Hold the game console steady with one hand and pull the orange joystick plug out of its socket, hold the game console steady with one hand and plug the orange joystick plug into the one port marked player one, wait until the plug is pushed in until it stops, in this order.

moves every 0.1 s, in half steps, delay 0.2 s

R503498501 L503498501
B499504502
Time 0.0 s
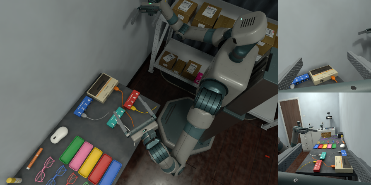C563 R512690467464507407410524537128e596743513 L493697336447507584583488554128e564770274

B498515507
B495529514
B493543520
B491553524
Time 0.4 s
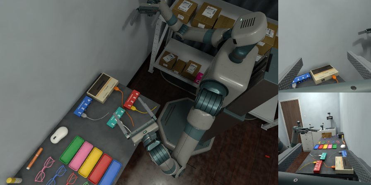C563 R510691463465507406410524535128e594743511 L493697332445507583583489555128e564770271

B490559527
B489560529
B489558528
B491551524
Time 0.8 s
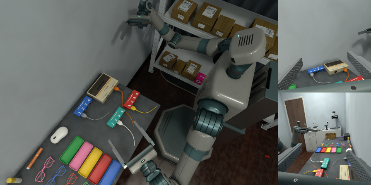C563 R496690430472507404407524529128e578743488 L489697298439507579578488561128e564770247

B493541519
B495528514
R504500509 B498514507
hold
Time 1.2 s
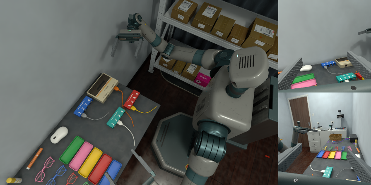C563 R486690401479507403406524522128e563743462 L488698268434507575574488566128e566770221

hold
hold
hold
hold
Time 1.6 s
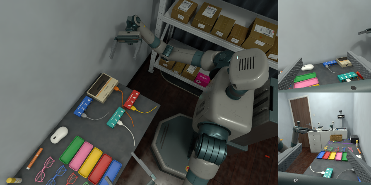C563 R485691400479507402405524522128e561743458 L488697267434507575574488566128e567770217

hold
hold
R500510496503502496500 L492504511496502500497
R496522487508506489493 L478510519493504499491
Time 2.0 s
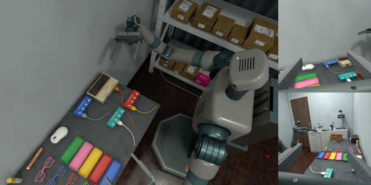C563 R485690399479507402405524522128e561743458 L488697266434507575574488567128e567770217

R490542474515510481500 L454520534487508500500
R486560467519514475490 L436530547482512500492
R483572461523518469500 L422538558478516500500
R483578461524520466495 L417542567475516499493
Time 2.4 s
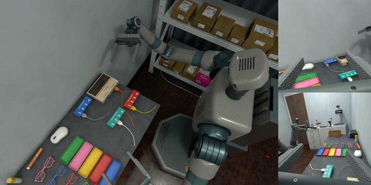C563 R484695396477514404408529527116e562743459 L483700270436511576576491565111e564769216

R482578464526522467500 L420542577475518499500
R484576468526522467495 L425542583473518500492
R486574471526524467500e495490503 L434544592475518499500
R488572475524526468495 L441542598475518499492
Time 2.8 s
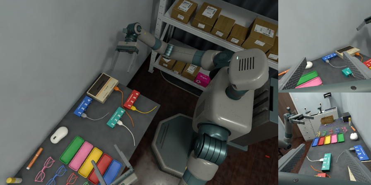C563 R480708390470533410419541542106e563743461 L468707281445522580582499557096e553763213

R489570478525526470500 L451542604475518499500
R491568482524528471495 L461540608475520499492e409460522
R492566488524530471500 L476540614476522501500e408468536
R494564492524532471495 L488542617476522501492e411472546
